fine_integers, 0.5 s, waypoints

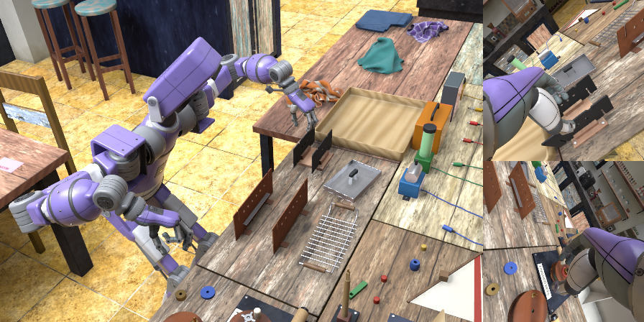R 420 -381 243, 28 -16 -95, 75 65 11, 42, tips 15 18 125, 24 75 126, 6 75 125, -10 40 66. L 419 409 159, 0 1 -100, -99 12 0, 42, tips 15 -18 124, 24 -75 125, 6 -76 126, -10 -40 66. Base. Camera 1077 -996 1153, -45 66 -60, 85 51 -8
42041,-38074,24341,11937,25497,-383,4193,1473,1821,12459,2380,7484,12574,628,7543,12519,-997,4033,6593,41940,40856,15866,-20810,23477,50,4210,1523,-1830,12429,2385,-7521,12550,644,-7559,12553,-1000,-3996,6622,0,0,0

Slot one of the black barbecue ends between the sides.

42034,-38065,24334,11936,25495,-388,4201,1483,1748,12446,2436,7485,12521,672,7589,12554,-997,4041,6593,41912,42228,13136,-22227,22261,0,4182,1560,-1795,12430,2349,-7473,12568,648,-7565,12549,-1025,-3992,6598,-2,-6,-1
